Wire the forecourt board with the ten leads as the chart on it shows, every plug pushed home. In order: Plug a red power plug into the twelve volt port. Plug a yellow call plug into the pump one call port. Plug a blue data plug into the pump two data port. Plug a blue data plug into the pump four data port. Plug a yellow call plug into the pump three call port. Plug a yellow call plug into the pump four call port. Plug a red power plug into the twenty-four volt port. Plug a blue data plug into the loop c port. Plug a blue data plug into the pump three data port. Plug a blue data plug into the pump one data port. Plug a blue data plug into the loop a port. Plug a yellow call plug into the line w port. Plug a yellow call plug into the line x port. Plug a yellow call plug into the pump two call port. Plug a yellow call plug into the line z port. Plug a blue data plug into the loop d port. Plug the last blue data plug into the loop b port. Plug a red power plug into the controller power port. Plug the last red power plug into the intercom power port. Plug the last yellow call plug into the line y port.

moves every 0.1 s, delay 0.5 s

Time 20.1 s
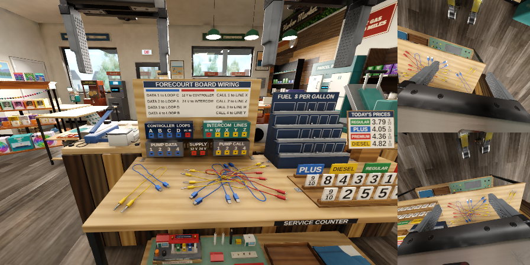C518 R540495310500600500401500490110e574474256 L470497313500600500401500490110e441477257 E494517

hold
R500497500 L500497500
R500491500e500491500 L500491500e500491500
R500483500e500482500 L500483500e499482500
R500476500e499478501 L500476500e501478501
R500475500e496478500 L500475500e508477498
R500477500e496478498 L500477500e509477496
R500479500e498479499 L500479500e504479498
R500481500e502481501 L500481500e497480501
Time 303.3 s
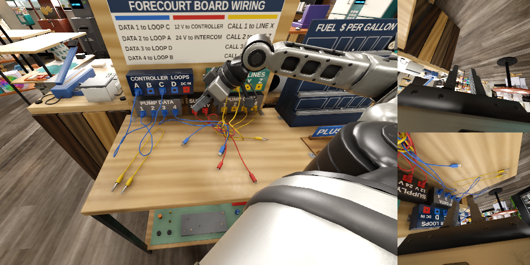C544 R495566347438576519471501404025e598532314 L370561256459576550423500436027e390535158 E460543

R463499481500481501500
R463500481500481500500
R463500482500481500500
R463500481500481500500
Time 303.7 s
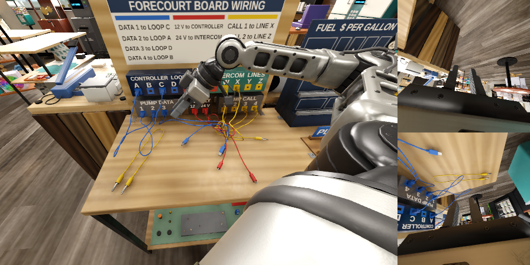C544 R479566339435576500500500400025e585533326 L370561256459576550423500436027e390535158 E460543

R464502482500481500500e455501511
R467505483500481501500e457500508
R474513487500481501500e462506504
R483521491501481500500
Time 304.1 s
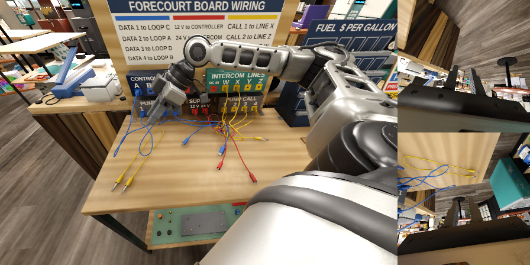C544 R463566331438576481529500404025e568532335 L370562256459576550423500436027e390535158 E460543

R491530495500481500500
R496537498500481500500
R499541499500481500500
R500542500501481500500
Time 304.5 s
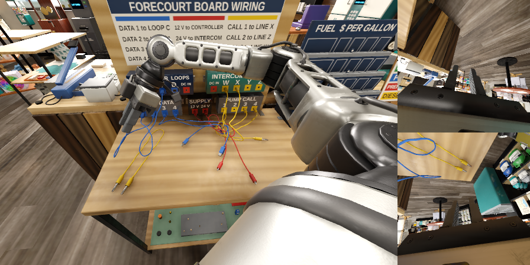C544 R447567323446576464555500417025e548533340 L370562256459576550423500436027e390535158 E460543

R501542500501482500500
R501540499500482500500e476514493
R500536498500484500500
R499530496501488501500
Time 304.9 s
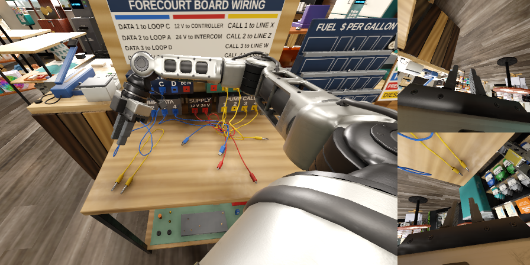C544 R442579320459576450577500436025e536540340 L370561256459576550423500436027e390535158 E460543

R499523495501492500500
R499513495500496500500
R499506496
R499502499
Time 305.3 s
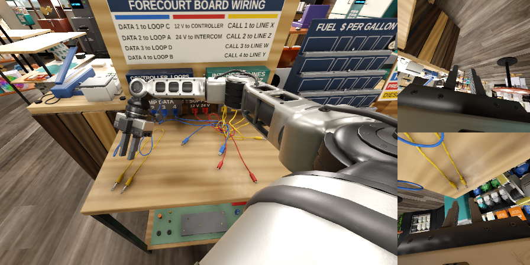C544 R442597320475576440592499460025e526548338 L370561256459576550423500436027e390535158 E460543

hold
hold
R500500500
hold
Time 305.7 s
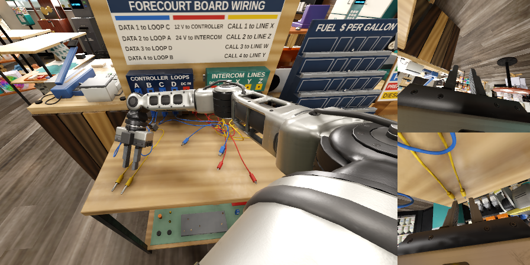C544 R442608318483576437596500473025e520553335 L370562256459577550423500436027e390535158 E460543

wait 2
R500501498
R499504495498500501500
R498508492496500501500
R497511490494499501500
R497512489493499502500
R498513490495500502500
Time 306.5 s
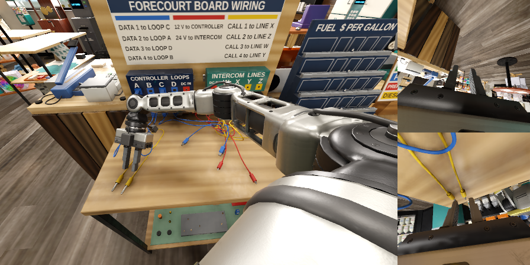C544 R441608317482576438596500473025e520553335 L370562256459576550423500436027e390535158 E460543

R499512494497500501500
R499510498
R499507499
R500504500
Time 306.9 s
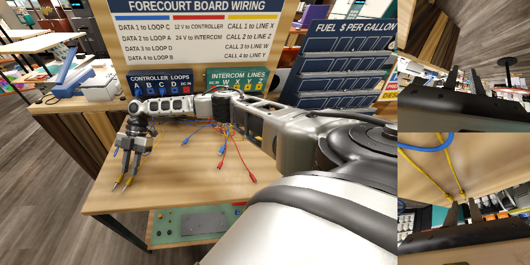C544 R441611315482572434596500473025e519557334 L370562256459576550423500436027e390535158 E460543

R500502500
R500501500
R500500500500500500476
hold
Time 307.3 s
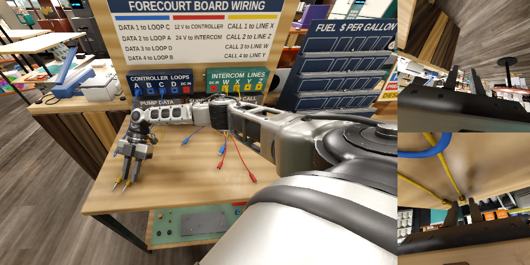C544 R440616312481568430596500474025e518561331 L370562256459576550423500436027e390535158 E460543

hold
hold
hold
hold
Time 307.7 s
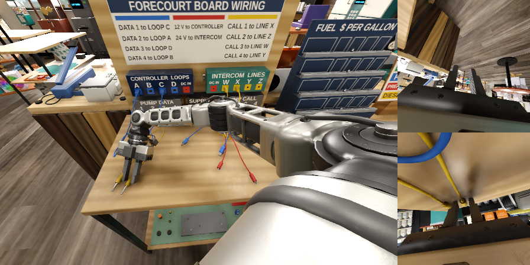C544 R440618311481568430596500474025e518561331 L370562256459576550423500436027e390535158 E460543

R500499500
R501497500
R502491500500501500500
R505484501500502500500
R512478501501504500500e522485512
R520475501502508499500e536483514
R528474502502512499500e548484513
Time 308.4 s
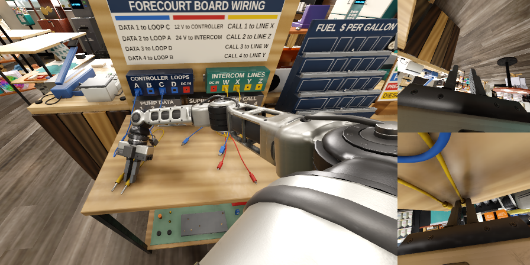C544 R440617311481568430596500474012e518561331 L370562256459576550423500436027e390535158 E460543

R534475503503515499500
R537475503503517498500
R538476503503518498500
R539477503503518497500
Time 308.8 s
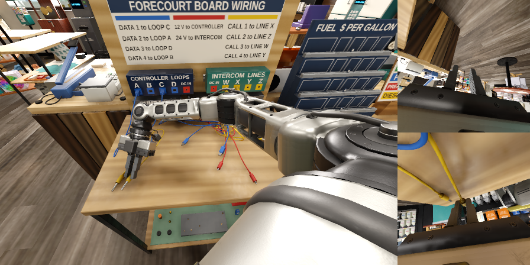C544 R444610312477569432595500469012e524558334 L370562256459576550423500436027e390535158 E460543

R539477503503518497500
R540478504503517497500
R541481506503517496500
R543485508503518496500
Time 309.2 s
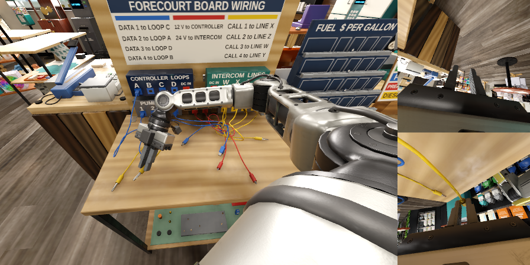C544 R459599313464573443585500447012e547550338 L370562256459576550423500436027e390535158 E460543

R545488511503518496500
R547491512502517495500
R548493513502517495500
R548493514502518495500
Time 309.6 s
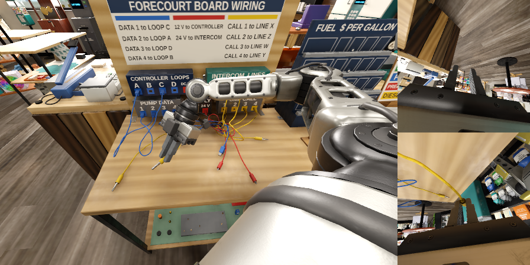C544 R476589315453578458567501426012e571542334 L370562256459576550423500436027e390535158 E460543

R548492514502518494500e534490455
R548493513501517494500
R547493514501518494500
R545493514500518495500
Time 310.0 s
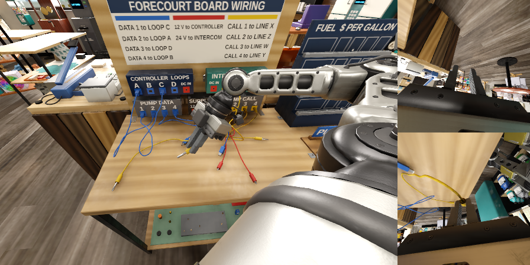C544 R496584320449582475545500411012e592535320 L370562256459576550423500436027e390535158 E460543

R541494514500518496500
R534497515500518497500
R527499516500518499500
R521500518500518500500
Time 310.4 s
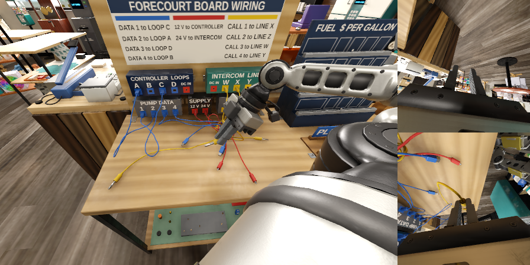C544 R517581326451587491519500402012e607530300 L370562256459576550423500436027e390535158 E460543

R518500518501519501500
R516501517501519502500e502500487
R516501517501519502500
R517500518501519501500
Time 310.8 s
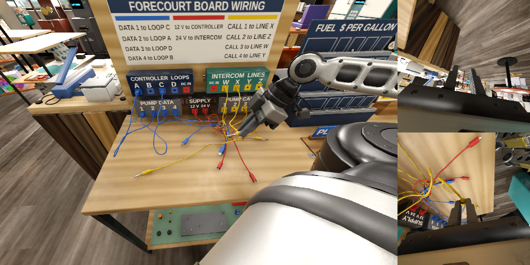C544 R534579332455589504491500400012e613526284 L370562256459576550423500436027e390535158 E460543

R517500518501519501500
R516501518501518502500
R516501517501518502500
R517501517501519501500
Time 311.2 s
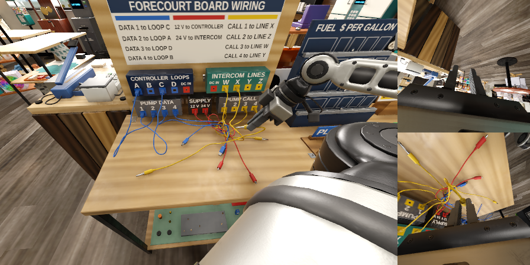C544 R542579339456588517463500407012e614525277 L370562256459576550423500436027e390535158 E460543

R517500517502519501500
R516501518502519501500e500499500
R514502519502518501500
R509504521503518502500
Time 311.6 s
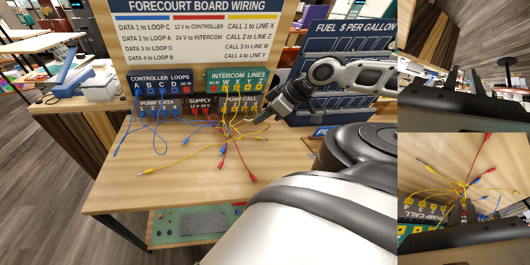C544 R548579346460587529442500419012e614523274 L370561256459576550423500436027e390535158 E460543

R505507523504518502500
R500510526506518503500
R497512528507518503500
R494512529507517502500
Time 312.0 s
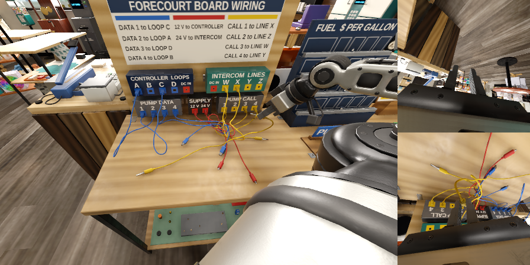C544 R556579355470585543419500442012e614521273 L370561256459576550423500436027e390535158 E460543

R492512529507516502500
R488512528507514502500
R485512527507511501500
R482510526506507501500
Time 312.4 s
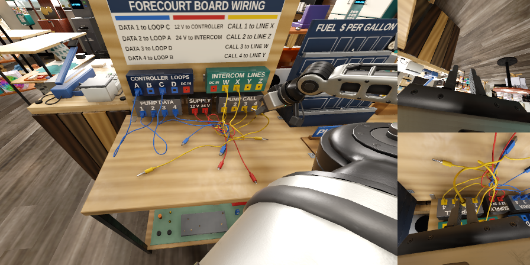C544 R558583366480581555406500465012e613522279 L370561256459576550423500436027e390535158 E460543

R481509522505504501500
R486507517
R493504511
R497501506
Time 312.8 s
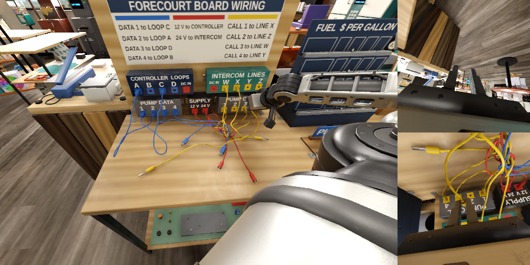C544 R554588376490575565401500485012e610527293 L370561256459576550423500436027e390535158 E460543

R499500503
hold
hold
hold
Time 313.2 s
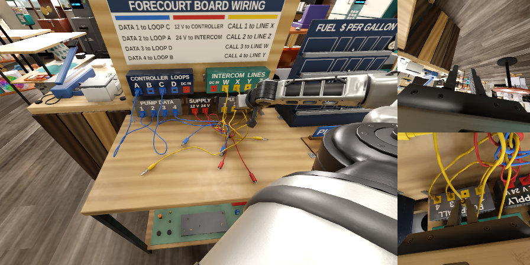C544 R547592386494570571400500492012e604531305 L370562256459576550423500436027e390535158 E460543

hold
hold
R500501500
R500503500
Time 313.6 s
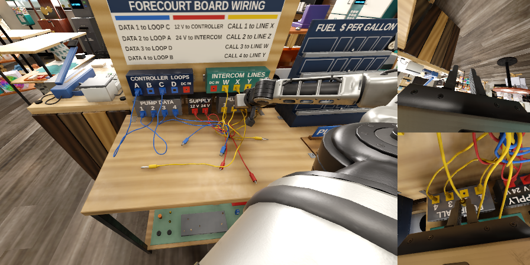C544 R546592388494570571400500492012e603531306 L370561256459576550423500436027e390535158 E460543

R500508501501500500500
R500514502
R500519502
R500522503500501500500
R499519505
R499514507
R500508508501500500500
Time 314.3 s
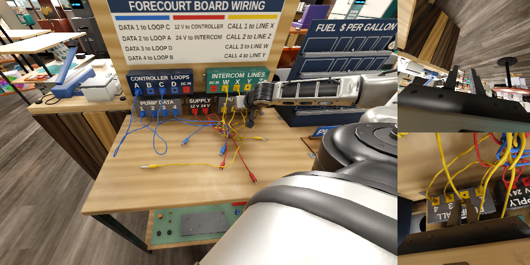C544 R546595388494570572400500492012e603531307 L370561256459576550423500436027e390535158 E460543

R500503509
R499500510
R499500511
R499500511
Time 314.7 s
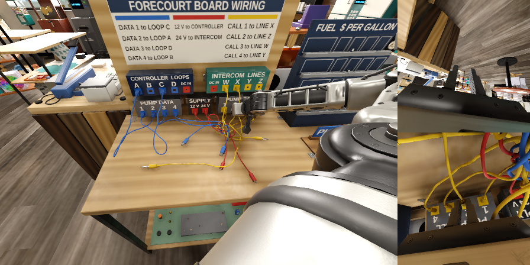C544 R546603390495570572400500493012e600533311 L370561256459576550423500436027e390535158 E460543

R499500511501500500500
R499501512
R499501513
R499501517
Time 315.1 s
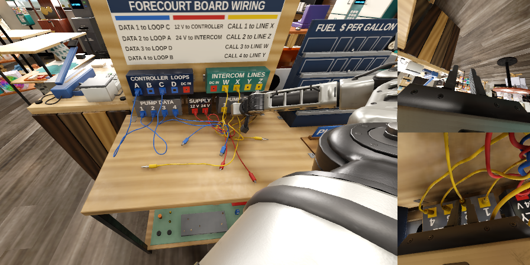C544 R546605394495569572400500493012e598534313 L370562256459576550423500436027e390535158 E460543

R499501519502501500500
R499501517
R499501514
R499501513502500501500
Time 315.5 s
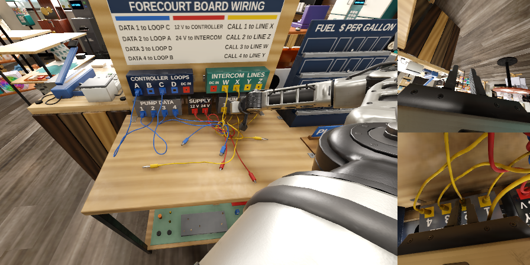C544 R545605398495569572400500492013e597535316 L370561256459576550423500436027e390535159 E460543

R499501514
hold
R499501513
R500501511
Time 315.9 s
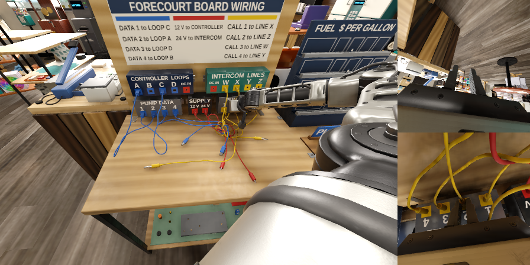C544 R545605401495569572400501493012e595535318 L370562256459576550423500436027e390535159 E460543

R500500508501500500500
R500500505
R500500503500501501500
R500500502
hold
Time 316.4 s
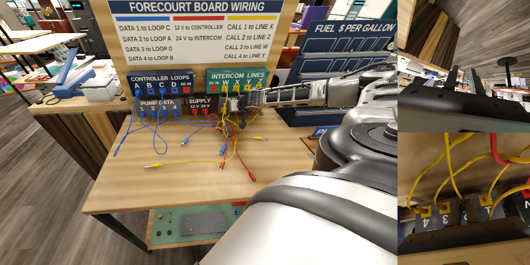C544 R545605401495569572400500493012e595535318 L370561256459576550423500436027e390535159 E460543

hold
R500500502500500500513
hold
hold
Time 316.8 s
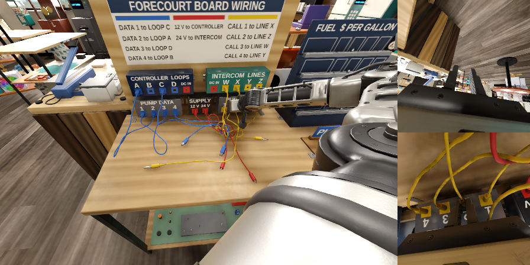C544 R545605400495569572400500493012e595535317 L370561256459576550423500436027e390535158 E460543

hold
R500499499
R500499499
R500495496
R501490490
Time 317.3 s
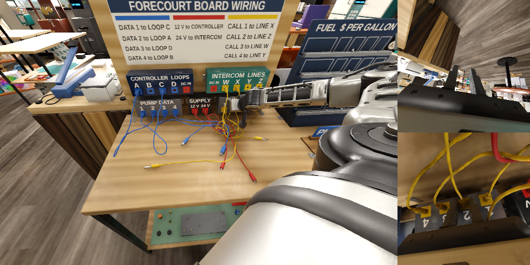C544 R545605401495569572400500493025e595535316 L370561256459576550423500436027e390535158 E460543

R502482484500498500500
R501474478500495500500
R502468474499492500500e521493471
R502463472499489500500e523495465
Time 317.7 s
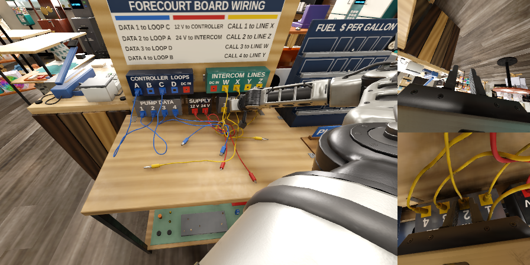C544 R545604400495569572400500493025e596535316 L370561256459576550423500436027e390535158 E460543

R502459471499487500500e520493463
R502458471499485500500
R499460471499485499500
R495464471499485499500
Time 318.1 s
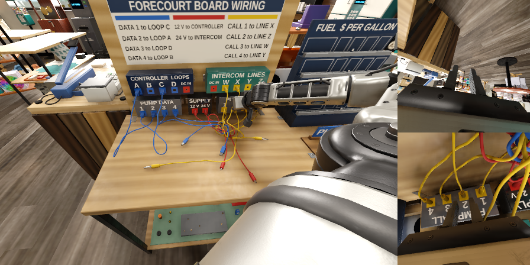C544 R546595392491569572401500488025e601532310 L370561256459576550423500436027e390535158 E460543

R486471473499485500500
R476481474499485500500
R466490475499485499500e499503504
R458496475499485499500
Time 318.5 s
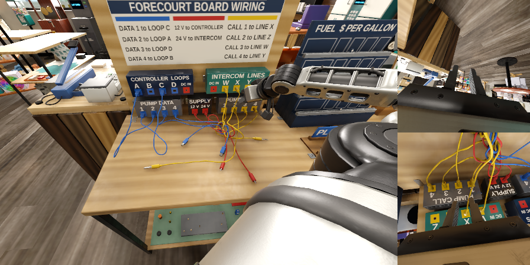C544 R547580381479570568404500471025e609530294 L370562256459576550423500436027e390535158 E460543

R454499476499485500500
R454500476499485500500
R454500475499485500500
R454501475499485499500
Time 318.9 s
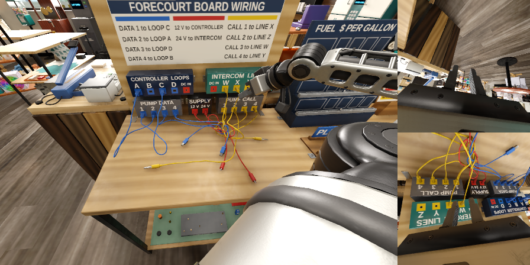C544 R539567368464571560415501448025e612527286 L370562256459576550423500436027e390535158 E460543

R454500476499485499500
R454500475499485499500
R454500475499485500500
R454500475500485500500
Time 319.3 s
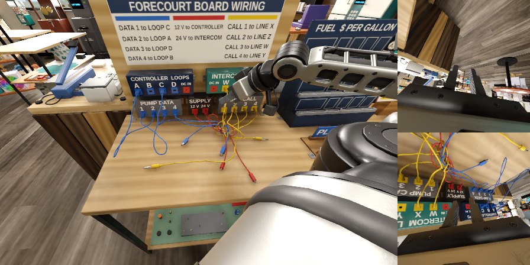C544 R519566357452572550429500430025e610528293 L370562256459576550423500436027e390535158 E460543

R454500476500486499500
R454501476499486499500
R458504477499485500500e463507529
R463508479500485500500
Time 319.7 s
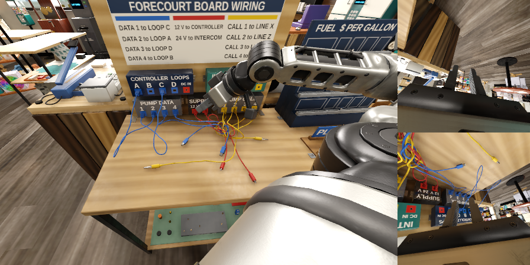C544 R499566346443574537446500416025e602530308 L370562256459576550423500436027e390535158 E460543

R471517485500486499500
R482529490500486499500
R491538495500486500500
R497544498500486500500
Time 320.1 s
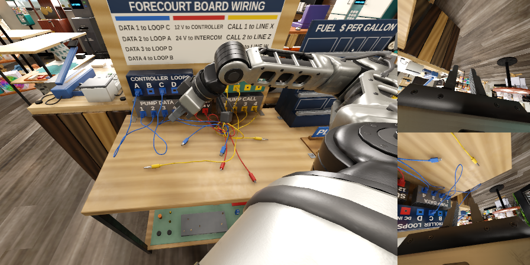C544 R479567335437574523466500406025e587535324 L370562256459576550423500436027e390535158 E460543

R500547499500486499500
R501548499500487499500
R499544500500488499500
R497538499500490499500e491511503
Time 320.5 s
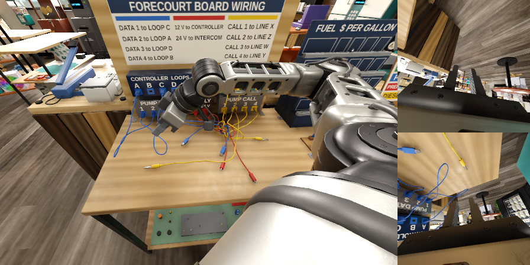C544 R468576329435575509487500401025e576538331 L370562256459577550423500436027e390535158 E460543

R496529499500493500500e489506504
R495519499500496500500e491505503
R496510499500498500500
R498504499
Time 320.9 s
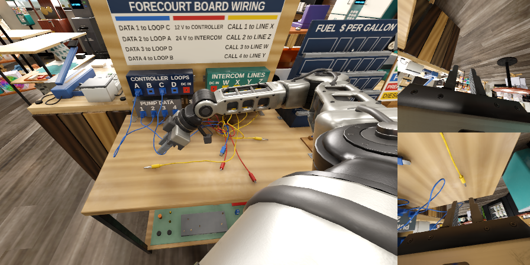C544 R468597329435576495507500400025e575544331 L370562256459576550423500436027e390535158 E460543

R499501501
hold
hold
hold
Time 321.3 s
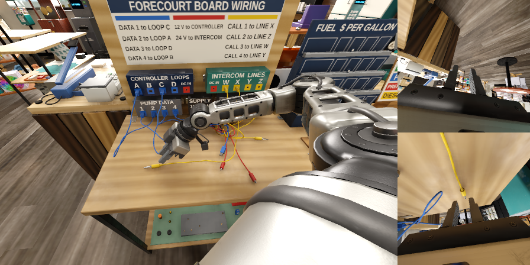C544 R466608328436576489517500401025e571548332 L370562256459576550423500436027e390535158 E460543

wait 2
R499500500
R498501499
R495504499
R492508498500499499500
R490511498
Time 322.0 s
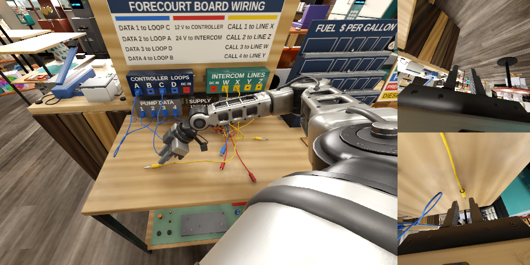C544 R465609329436576489517500401025e570549333 L370562256459576550423500436027e390535158 E460543

R489513499
R491514499
R494513499
R497510500
